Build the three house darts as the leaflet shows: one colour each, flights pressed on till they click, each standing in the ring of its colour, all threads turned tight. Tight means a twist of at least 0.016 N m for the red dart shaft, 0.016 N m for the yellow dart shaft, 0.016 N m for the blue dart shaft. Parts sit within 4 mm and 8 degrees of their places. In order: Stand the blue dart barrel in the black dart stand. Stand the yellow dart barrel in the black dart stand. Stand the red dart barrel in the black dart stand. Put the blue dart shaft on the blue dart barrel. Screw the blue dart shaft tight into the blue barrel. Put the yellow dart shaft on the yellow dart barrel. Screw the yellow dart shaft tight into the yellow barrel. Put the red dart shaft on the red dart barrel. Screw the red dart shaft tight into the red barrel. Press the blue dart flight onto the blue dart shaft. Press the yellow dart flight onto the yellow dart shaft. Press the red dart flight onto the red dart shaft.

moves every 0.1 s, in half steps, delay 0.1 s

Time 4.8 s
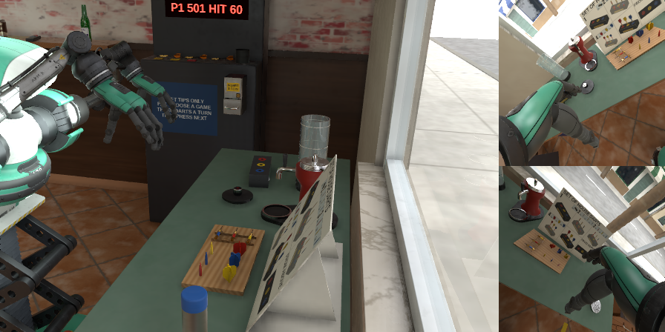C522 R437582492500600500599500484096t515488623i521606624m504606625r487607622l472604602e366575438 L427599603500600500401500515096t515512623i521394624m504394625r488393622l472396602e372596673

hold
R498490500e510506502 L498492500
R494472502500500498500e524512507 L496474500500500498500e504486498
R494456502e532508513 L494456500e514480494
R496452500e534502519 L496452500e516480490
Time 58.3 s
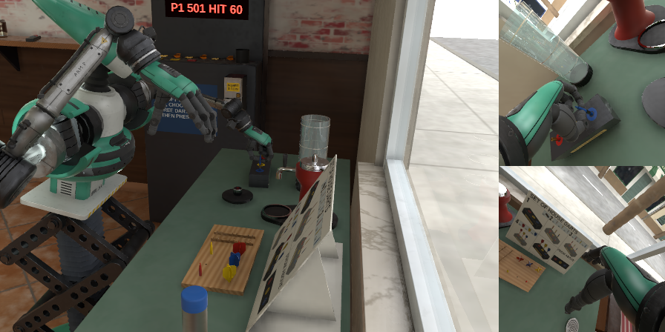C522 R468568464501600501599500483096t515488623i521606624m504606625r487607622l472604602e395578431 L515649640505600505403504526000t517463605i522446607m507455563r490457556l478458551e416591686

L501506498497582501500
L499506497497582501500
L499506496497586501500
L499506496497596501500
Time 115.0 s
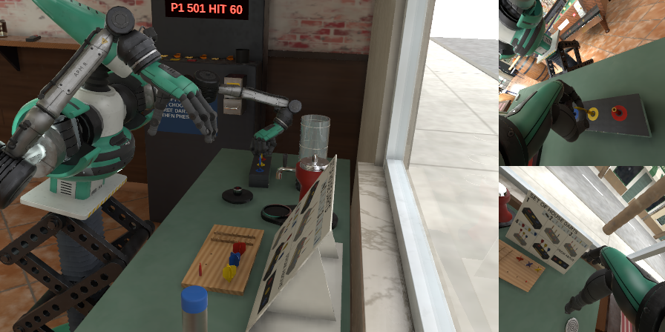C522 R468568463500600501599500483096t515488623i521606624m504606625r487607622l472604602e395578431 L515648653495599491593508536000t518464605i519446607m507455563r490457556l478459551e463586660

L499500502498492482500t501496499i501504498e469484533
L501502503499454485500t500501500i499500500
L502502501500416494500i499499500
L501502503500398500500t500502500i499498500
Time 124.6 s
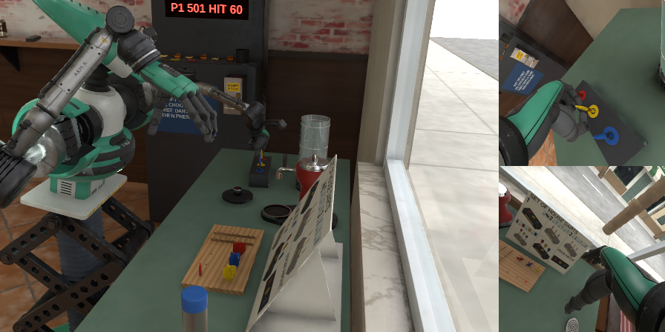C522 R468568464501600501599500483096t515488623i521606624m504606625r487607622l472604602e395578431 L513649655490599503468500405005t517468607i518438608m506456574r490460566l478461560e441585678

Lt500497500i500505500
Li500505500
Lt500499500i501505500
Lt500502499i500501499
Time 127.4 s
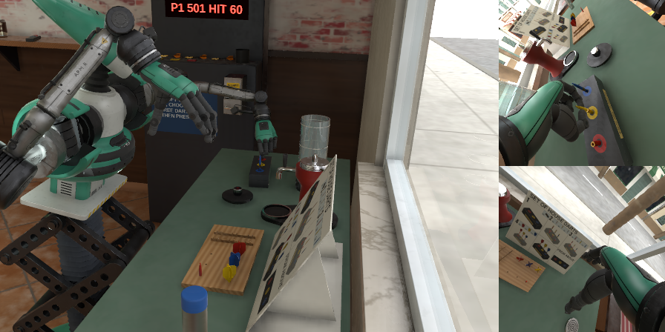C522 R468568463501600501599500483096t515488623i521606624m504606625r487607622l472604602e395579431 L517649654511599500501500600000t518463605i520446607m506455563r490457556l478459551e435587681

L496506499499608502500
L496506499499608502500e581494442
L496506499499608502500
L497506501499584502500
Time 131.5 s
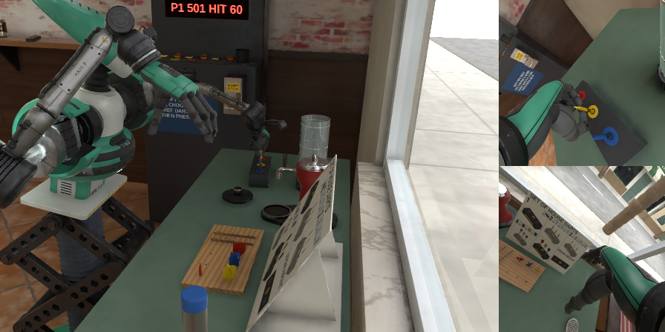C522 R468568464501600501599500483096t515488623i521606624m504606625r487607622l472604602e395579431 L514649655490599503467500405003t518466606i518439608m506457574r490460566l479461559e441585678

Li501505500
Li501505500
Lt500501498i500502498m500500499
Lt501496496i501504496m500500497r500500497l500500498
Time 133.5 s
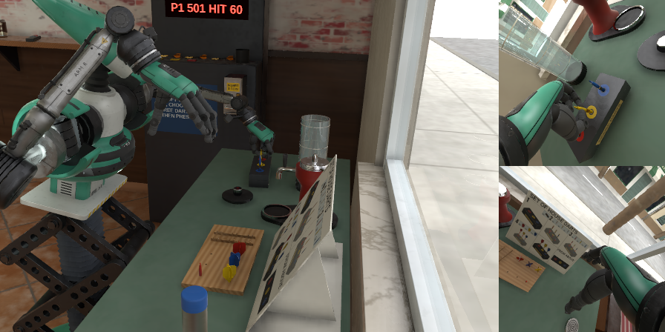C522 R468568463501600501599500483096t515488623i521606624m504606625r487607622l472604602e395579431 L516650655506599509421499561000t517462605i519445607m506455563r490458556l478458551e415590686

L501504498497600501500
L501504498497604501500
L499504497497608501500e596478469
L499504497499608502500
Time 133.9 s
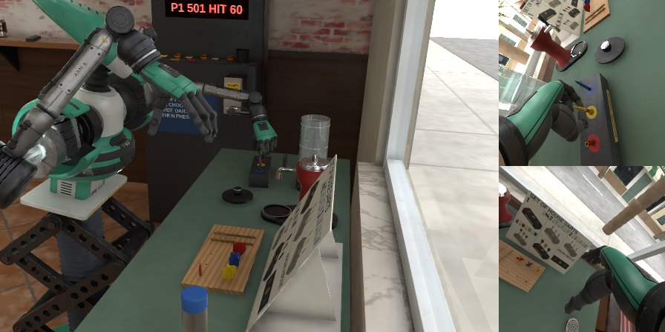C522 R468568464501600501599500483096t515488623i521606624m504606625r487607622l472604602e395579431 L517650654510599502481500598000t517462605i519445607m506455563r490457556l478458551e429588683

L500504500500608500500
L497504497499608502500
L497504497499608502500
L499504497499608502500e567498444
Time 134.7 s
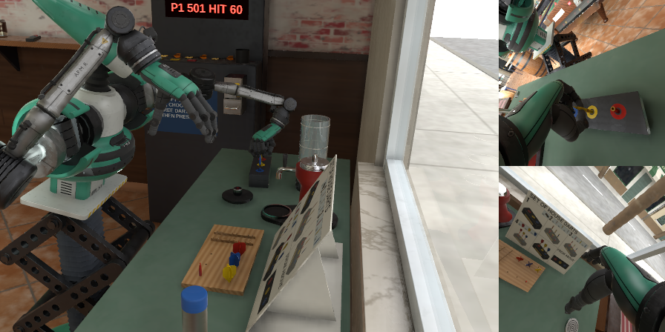C522 R468568463501600501599500483096t515488623i521606624m504606625r487607622l472604602e395578431 L516649653504599490593500537000t517462605i519445607m506455563r490457556l478458551e459585665

hold
L500498500t501496499i501504498
L503494499500492500500t500500501i500501500
L502496501501456498500t500501500i500499500
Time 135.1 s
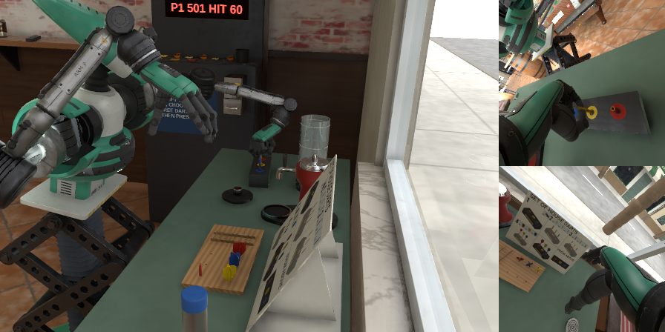C522 R468568463501600501599500483096t515488623i521606624m504606625r487607622l472604602e395579431 L515649653504599490593500536000t518463605i519445607m506455563r490457556l478458551e459585664

L502498501503416499500t500502500i500498500e457496538
L501498503500396500500t500502500i500498499
L501498503498392499500t500503500i499497500
L501498504501392498500t500503500i499497500m500500501
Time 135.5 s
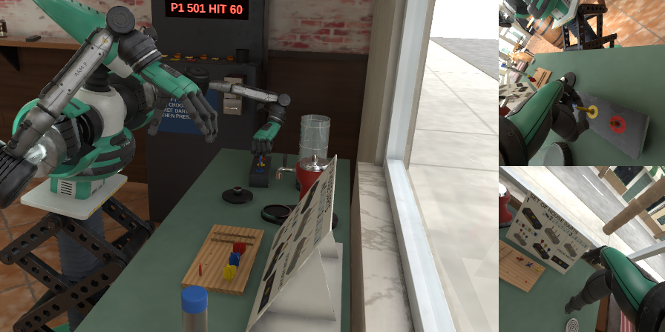C522 R468568464501600501599500483096t515488623i521606624m504606625r487607622l472604602e395578431 L516649653508599494563500578000t517465606i519443607m506455563r490457556l478458551e451584671

L499498504501394498500t500501500i499496500m500501505r500503503l500500503
L499498502499394497500t500501500m500500506r500502506l501502505
L499498502499392497500t500501501m500500506r500501505l500501503
L499498504499396497500i500499501m500500506r500500503l501502505
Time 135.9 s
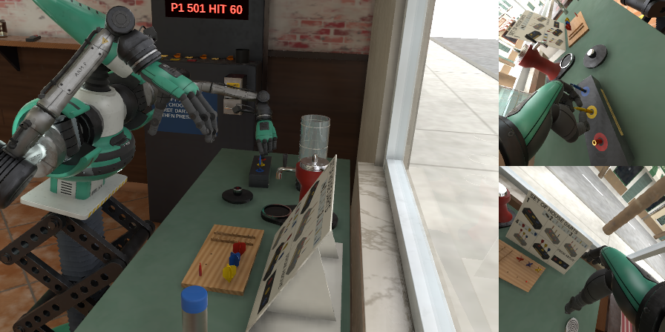C522 R468568464500600501599500483096t515488623i521606624m504606625r487607622l472604602e395578431 L517649654510600502488499599004t517467606i518439607m506456567r490460559l478459554e431587682

L497498503499400497500m500500502r500500502e423516513
L497498501501406498500m500500502
L500498500501412496500m500500502r500500502l500500502
L498498499501414496500r500500502e475504499
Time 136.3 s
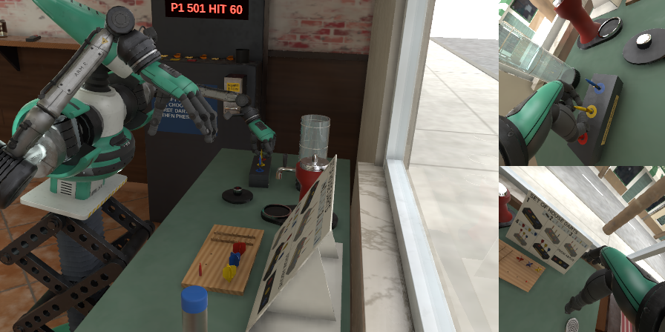C522 R468568464500600501599500483096t515488623i521606624m504606625r487607622l472604602e395579431 L516649656505600508423499564006t517468606i518438608m506456571r491460563l479461558e416590686

L498498499501416498500
L497498501501414498500m500500501r500500502
L497498501501408498500
L497500501503398499500
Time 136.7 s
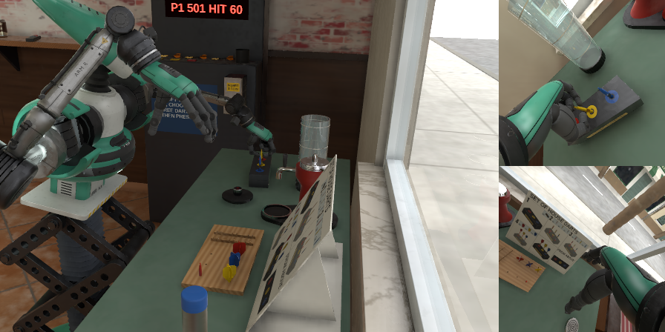C522 R468568464501600501599500483096t515488623i521606624m504606625r487607622l472604602e396579431 L515649656500600510400499506006t517468607i518438608m506456574r491460565l479461560e413590686

L498500499502394501500
L499500497502392501500
L499498497502392501500e603482469
L499498497504396501500
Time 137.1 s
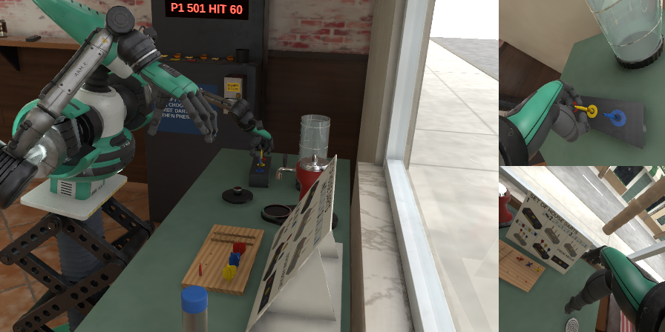C522 R468568464501600501599500483096t515488623i521606624m504606625r487607622l472604602e396579431 L514649656494600507419499442006t517468607i518438608m506456574r491460566l479461560e428588683

L498496499504430501500
L497500497503472503500
L500498500502494501500
hold
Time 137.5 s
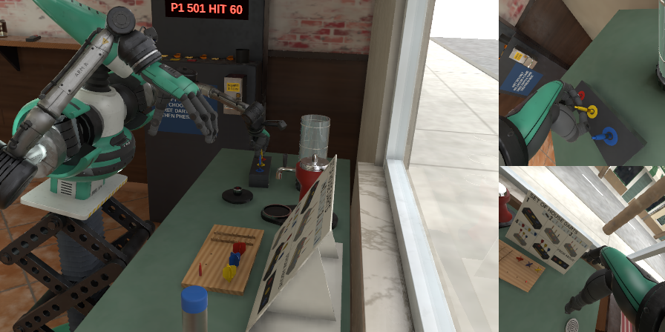C522 R469568463500600501599500483096t515488623i521606624m504606625r487607622l472604602e395579431 L514649655490599503467500406006t517468607i518438608m506456574r491460566l479461560e441586678

Lt500498500i500502500
Lt500495500i500505500
Li500505500
Li501506500
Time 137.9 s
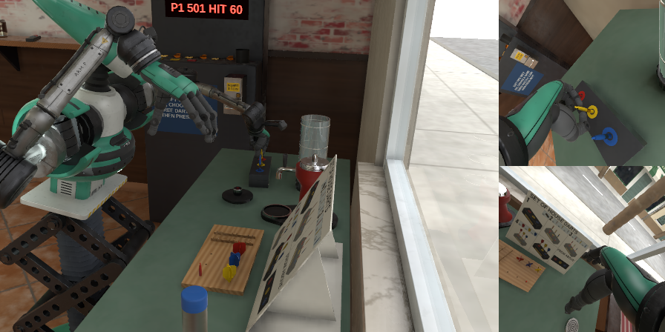C522 R468568464500600501599500483096t515488623i521606624m504606625r487607622l472604602e395579431 L514649655491599503467500405003t517466607i518440608m506456574r491460566l479461560e441586678

Li501506500
Lt500499500i501506500
Lt500500498i500502498
Lt501495496i501505495m500500497r499500497l500500497
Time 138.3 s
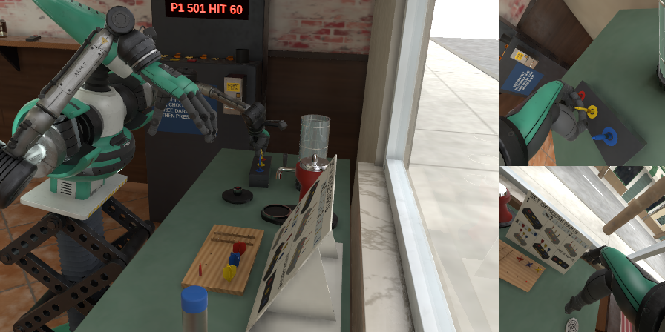C522 R468568464501600501599500483096t515488623i521606624m504606625r487607622l472604602e395579431 L514649655490599503467500405000t517464607i519445609m506456574r491460566l479461560e441586678

Lt502491494i502508493l501500497
Li501507495m500500497r500500497
L501502498500502500500t501491496i501509496m500500497r500500497l501499498
L501502498500536500500m500500497l501500498
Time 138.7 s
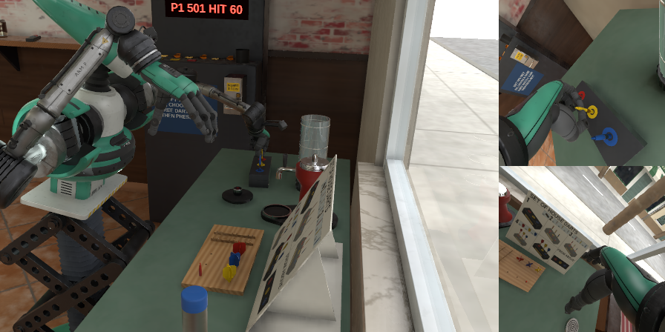C522 R468568464500600501599500483096t515488623i521606624m504606625r487607622l472604602e395579431 L514649655490599503467500405000t518463605i519446607m506456571r490460563l479461557e441586678

L502502501499578502500m500500497r500500497l500500498
L500502500499600502500i502509495m500500497r500500497l500500498
L500502500498608499500
L500502500498608499500m500500497r500499497l500499498
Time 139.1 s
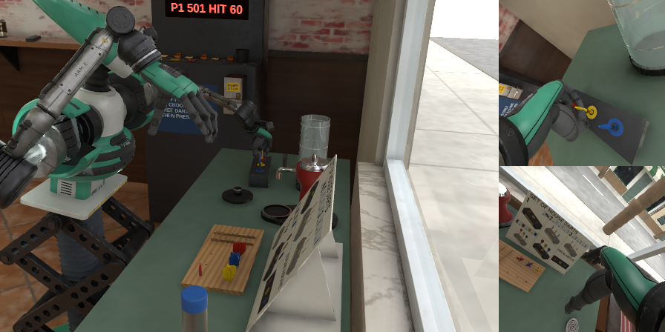C522 R468568464500600501599500483096t515488623i521606624m504606625r487607622l472604602e395579431 L515650656492599508428500431000t517463605i519446608m507456567r490460560l479460554e430587682

L501502498498608499500e421514512
L501504498498600499500m500500497l500499498
L501504498498592499500
L501504498498586499500t503491496m500499498r500499499l500499499
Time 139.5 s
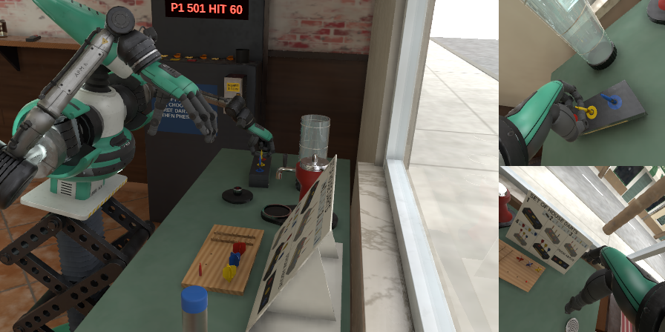C522 R468568464500600501599500483096t515488623i521606624m504606625r487607622l472604602e396579431 L516650656499599510400499502000t516463605i521446608m507456564r490459557l478459552e415590686

L501504498498584499500
L501504498500584500500
L501504498500588500500r499498499
L501504498497592501500
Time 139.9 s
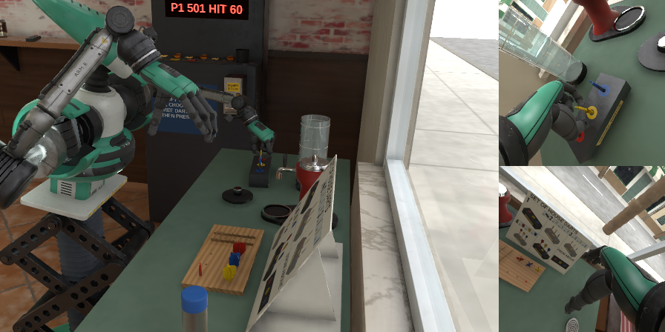C522 R468568464501600501599500483096t515488623i521606624m504606625r487607622l472604602e396579431 L516650655505599509416500555000t517463605i521446608m507455562r490458556l478458551e415589686

L499504497497598501500
L499504497497604501500e587484478
L499504497499608502500
L499504497499608502500e603480456
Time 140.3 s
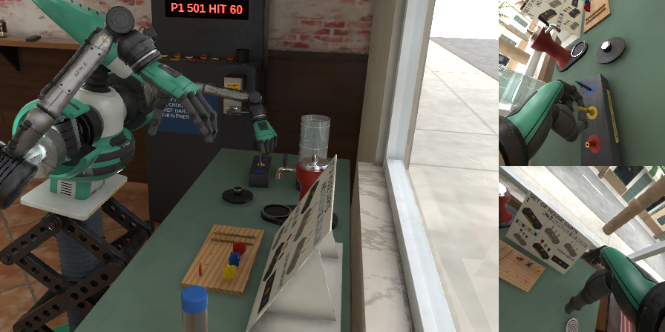C522 R468568463501600501599500483096t515488623i521606624m504606625r487607622l472604602e395578431 L517649654511599502482500598000t517463605i521446608m507455562r490457556l478458551e429588683

L499504497499608502500
L501502498499608502500
L499504497499608502500
L496504499501608503500e567494444
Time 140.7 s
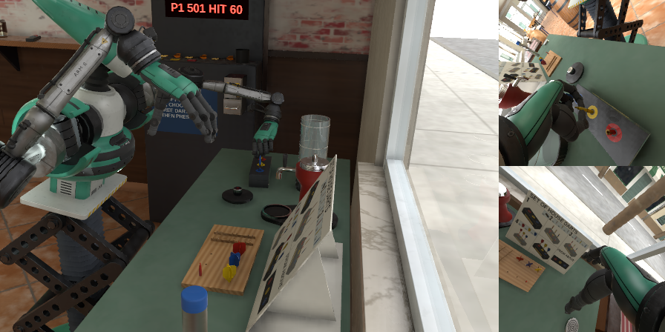C522 R468568463501600501599500483096t515488623i521606624m504606625r487607622l472604602e395578431 L517649653509599493558500581000t517463606i521446608m507455562r490457556l478458551e450585672

L496504499501584503500
L500502500501540503500
hold
hold
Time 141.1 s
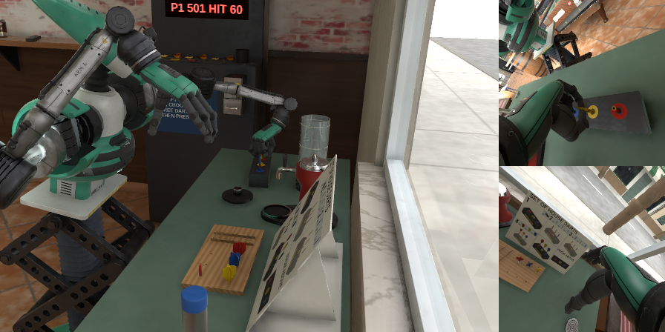C522 R468568463501600501599500483096t515488623i521606624m504606625r487607622l472604602e395579431 L516649652504599490593500537000t518463606i521446608m507455562r490457556l478458551e459584664

hold
L500498500t502495497i500506496
L500494500500494500500t500499500i500501500
L502494501501456498500t500501500i500499500
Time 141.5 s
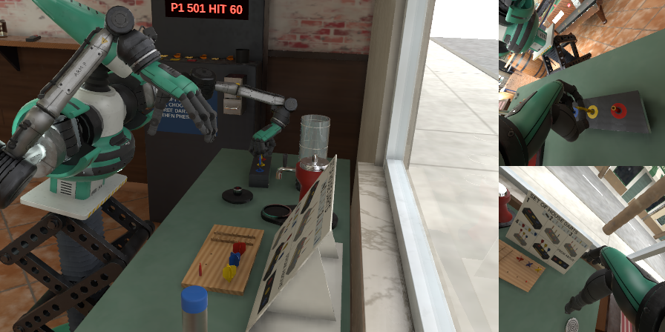C522 R468568464501600501599500483096t515488623i521606624m504606625r487607622l472604602e395579431 L516649653503599490593500536000t518463606i521446608m507455562r490457556l478458551e459584664

L502498501501416498500t499502500i500498500
L501498503500398500500t500502500i500498500e442500549
L501498504500392500500t500503501i500498500
L501498503501392498500t500504501i499494500m500501503r500502502l500501502
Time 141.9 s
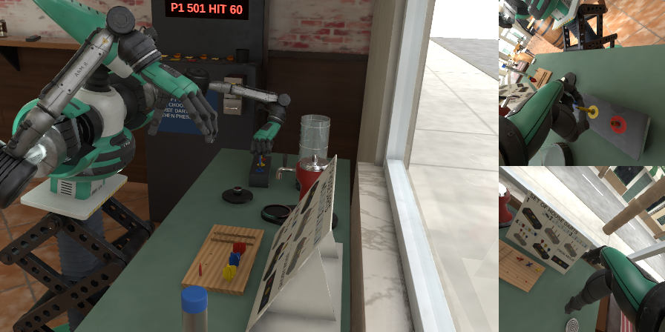C522 R468568464500600501599500483096t515488623i521606624m504606625r487607622l472604602e395579431 L517649653508599494563500577001t517465606i521444608m507455562r490457556l478458551e451585671

L501498503501392498500t500502500i498495500m500502507r500501504l501502503
L499498502499392497500m500501509r500502507l501502506
L499498504499394497500m500501507l500501504
L499498504499396497500i499499500m500500505r500501503l500500502
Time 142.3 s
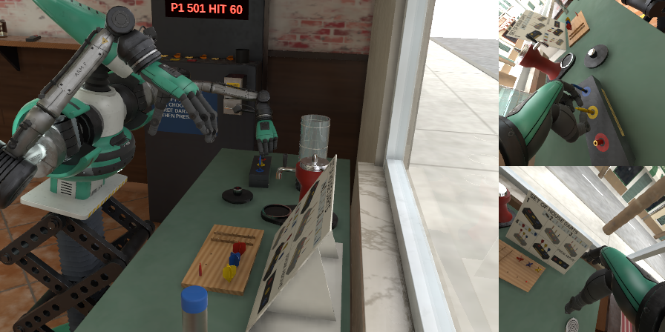C522 R468568464500600501599500483096t515488623i521606624m504606625r487607622l472604602e395578431 L517649654510600502488499599005t518468606i519439608m507457569r490458560l478460554e432587682

L499498502499400497500r500500502l500500502
L497496501501406496500r500500502e440514506
L497498501501412498500r500500502
L498498499501414498500r500500502l501500501
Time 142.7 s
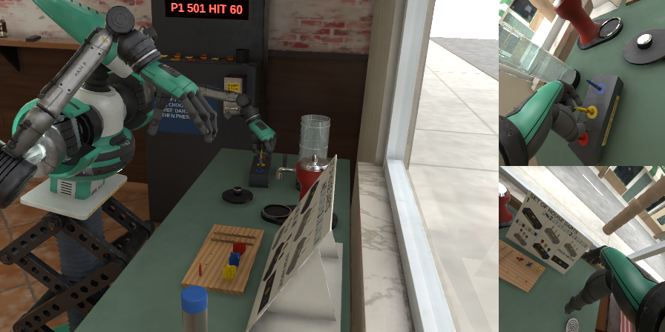C522 R468568464500600501599500483096t515488623i521606624m504606625r487607622l472604602e395579431 L516649655506599508424499565005t518468606i518438608m507457573r490459564l478461558e416590686

L498500499501416498500l501500501
L499498502501414498500r500501501
L497498501501408498500m500499501
L498498499503398499500
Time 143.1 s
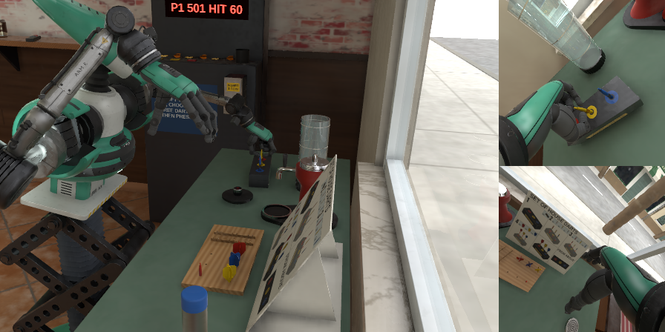C522 R468568464501600501599500483096t515488623i521606624m504606625r487607622l472604602e396579431 L515649656500600509400499506006t518468606i518438608m507457574r490459566l479461559e414590686

L498500499502394501500
L499500497502394501500
L499500497504392501500e603482469
L497498497504396501500
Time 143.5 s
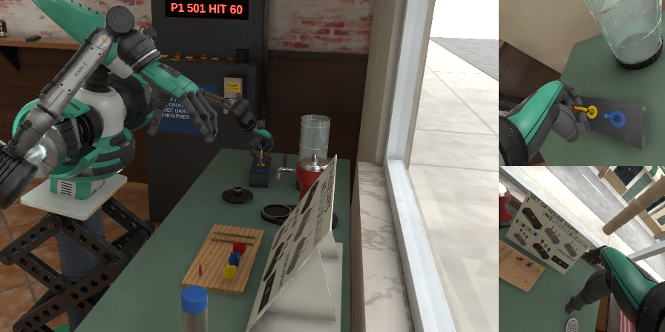C522 R468568464501600501599500483096t515488623i521606624m504606625r487607622l472604602e396579431 L515649655494600506425499434006t518468606i518438608m507456574r490460566l479461559e428588683

L498494499504430501500
L498500499503470503500
hold
hold
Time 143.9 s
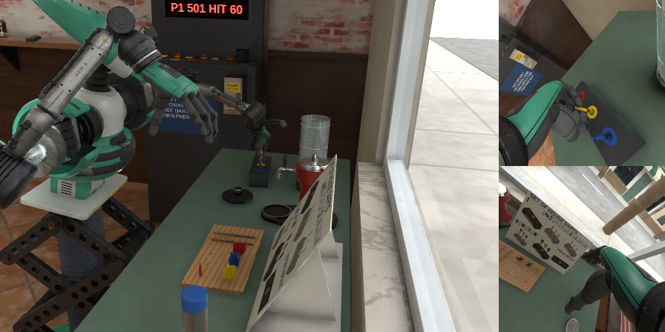C522 R469568463500600501599500483096t515488623i521606624m504606625r487607622l472604602e395578431 L514649655491600503468500405006t518468606i518438608m507456574r490460566l479461559e441586678

L498500499t500499500i500502499
Lt500495500i501506499
hold
Li500505500
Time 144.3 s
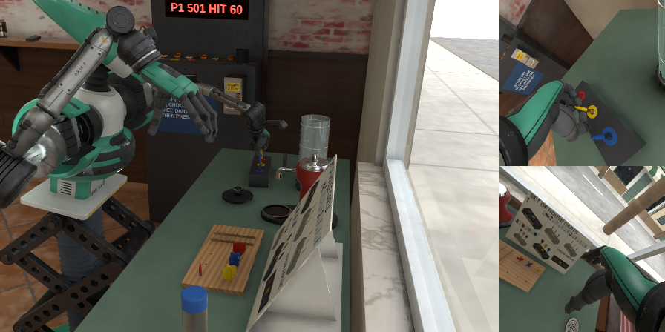C522 R468568464500600501599500483096t515488623i521606624m504606625r487607622l472604602e395578431 L514649655490599504468500405004t518467606i518440608m507456574r490460566l479461559e442586677

Li500504500
Lt500502500i499500500
Lt500500498i500502498m500500499
Lt501496496i501505496m500500497r500500497l500500498
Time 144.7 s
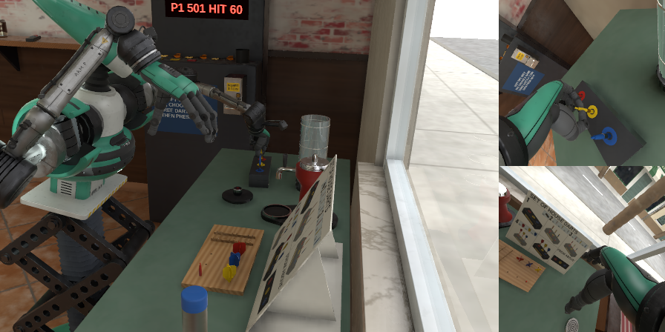C522 R468568464501600501599500483096t515488623i521606624m504606625r487607622l472604602e395578431 L514649655490599504468500405000t517464606i519444608m507456574r490460566l479461559e442586677

Lt501492495i502509495
L499502502t501493497i501507497m500500497r500500497l501500497
L499506502498504499500i501507497m500500497r500500497
L499506502498536499500t500496499i500505498m500500497l501499498
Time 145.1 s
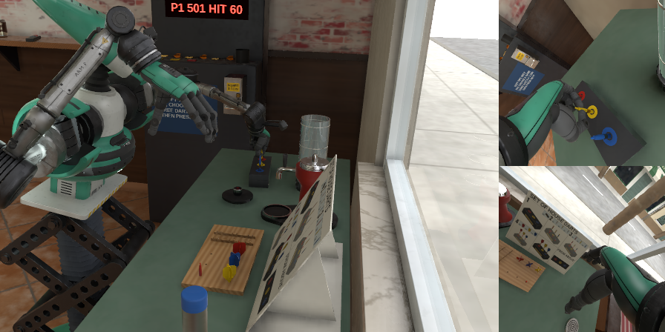C522 R468568464500600501599500483096t515488623i521606624m504606625r487607622l472604602e395578431 L514649655490599504468500405000t518463605i519446606m507456571r490460563l479461557e442586677

L501506503500578500500m500500497r500500497l500500498
L501506503499602502500t501495498i501506498m500500497l500500498
L499506502499608502500t501494498i501507497m500500497r500499497l500500498
L499504502498608499500t501493497m500500497l500499498
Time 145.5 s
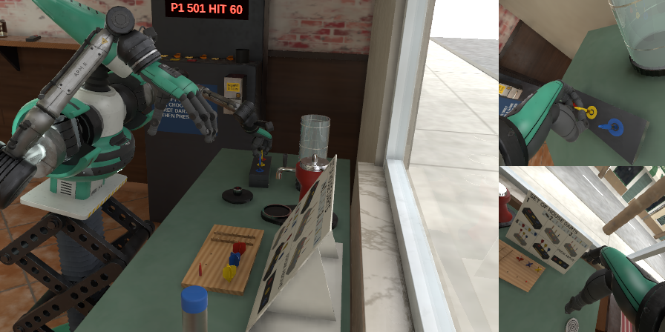C522 R468568463501600501599500483096t515488623i521606624m504606625r487607622l472604602e395578431 L515650656492599507428500431000t518463605i519446607m507456568r490460560l479460554e430587682

L502506501498608499500t501492497i502508496m500500497r500499498l500499498e421516512
L502506501498600499500m500500497r500499498l500499498
L500506500498592499500m500499498
L500506500500586500500
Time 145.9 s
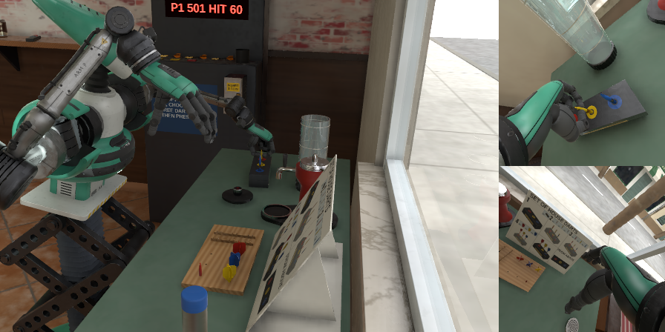C522 R468568463500600501599500483096t515488623i521606624m504606625r487607622l472604602e396579431 L516650656499599510400499502000t517463605i521446607m507456564r490459557l478459552e415590686

L500506500500584500500r500498499l500499499
L500506500498584499500
L501506498497588501500
L501506498497592501500
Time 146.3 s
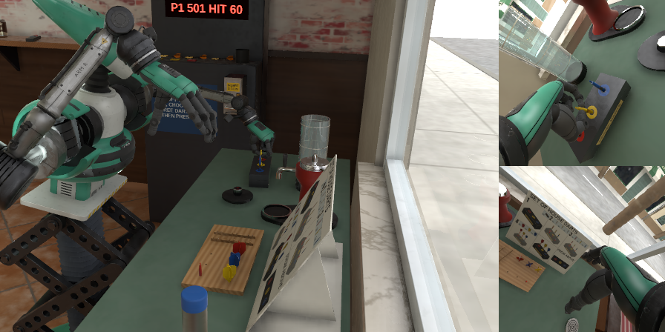C522 R468568463501600501599500483096t515488623i521606624m504606625r487607622l472604602e396579431 L516650655505599509416499555000t517463605i522446607m507455563r490458556l478458551e415590686

L501506498497598501500
L501506498499604502500e587484478
L499506497499608502500e599474468
L498506499499608502500
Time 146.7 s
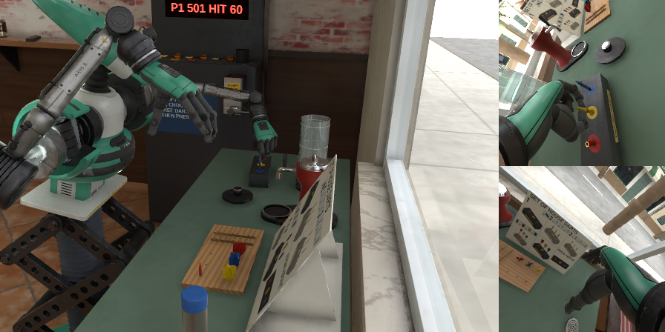C522 R468568463501600501599500483096t515488623i521606624m504606625r487607622l472604602e395579431 L517649654510599502481500598000t517463605i522446607m507455563r490457556l478458550e430588683

L500506500500608500500t503492497i499509495
L499506497499608502500
L498506499499608502500
L498506499499608502500e570496442
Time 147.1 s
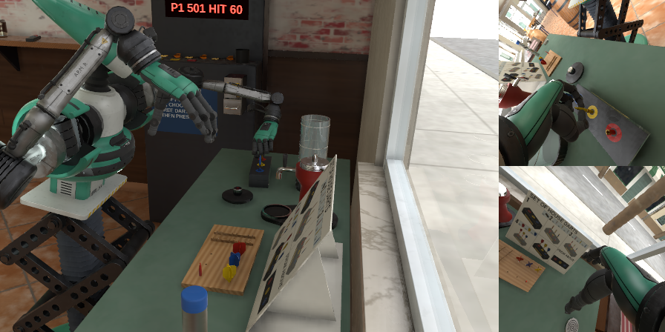C522 R468568463501600501599500483096t515488623i521606624m504606625r487607622l472604602e395579431 L516649653509599494558500582000t518463605i520446607m507455563r490457556l478458550e449585672

L498506499501584503500
L500506500501542503500
hold
L499506502
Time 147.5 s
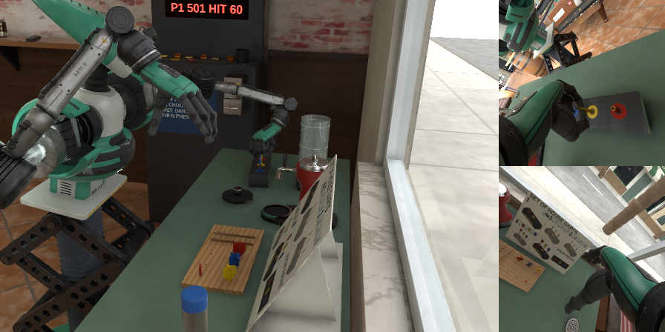C522 R468568463501600501599500483096t515488623i521606624m504606625r487607622l472604602e395578431 L516649653504599490593500537000t518463605i520446607m507455563r490457556l478458550e459584664

hold
L500504500t501496499i500504498
L502498501t500500501i500501500
L501496503501476498500t500501500i500499500
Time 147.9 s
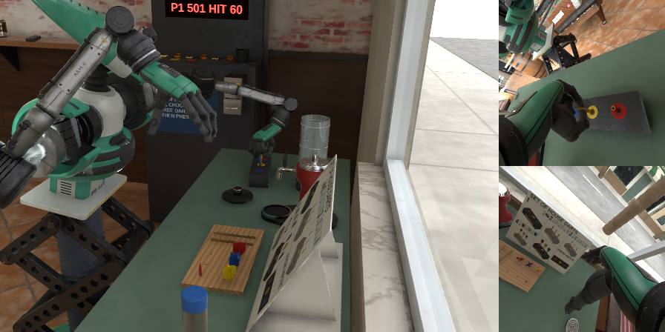C522 R468568463501600501599500483096t515488623i521606624m504606625r487607622l472604602e395578431 L516649653503599490593500536000t518463605i520446607m507455563r490457556l478458550e459584664

L501498503501434498500t500502500i500498500
L501500503500404500500t500502499i500498499e448500545
L501498503500394500500t500503501i500497500
L501498503501394498500t500503500i500497500
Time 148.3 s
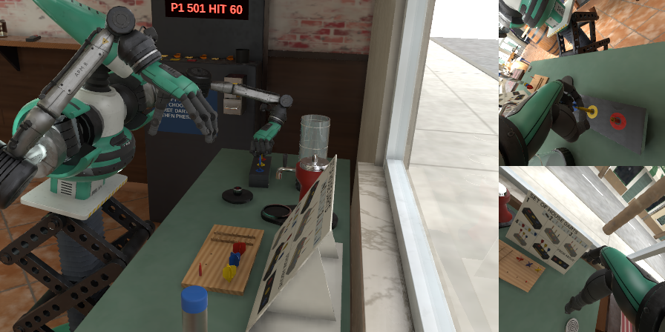C522 R468568464500600501599500483096t515488623i521606624m504606625r487607622l472604602e395579431 L516649653507599493570500571001t518465605i520444607m507455563r490457556l478458550e453584670

L501498503501394498500t500501501i499496501m500501505r500502504l501502503
L501498503499392497500m500501506r500501504l500501503
L499498504499392497500t500500501m499500506r500502507l501502506
L499498504499394497500i499499500m499500506l500501503
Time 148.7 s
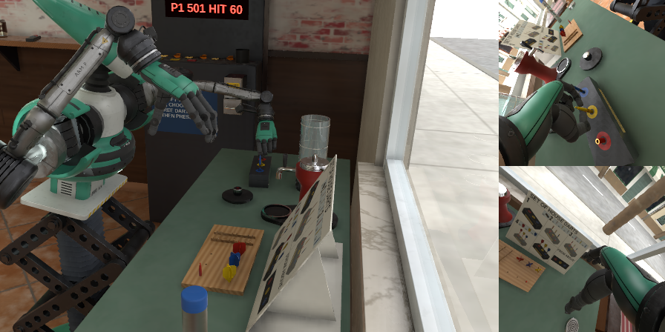C522 R468568464500600501599500483096t515488623i521606624m504606625r487607622l472604602e395579431 L517649654510600500508499600004t518467606i519440607m507456565r490458558l478459552e434587681

L499498502501400496500t499501500i499499500m500501505r499500504l501502503
L497498501501404496500m500501504r500500502l501501503
L498496499499410496500m500500502r500500502e449510505
L500498500499416497500l500500502
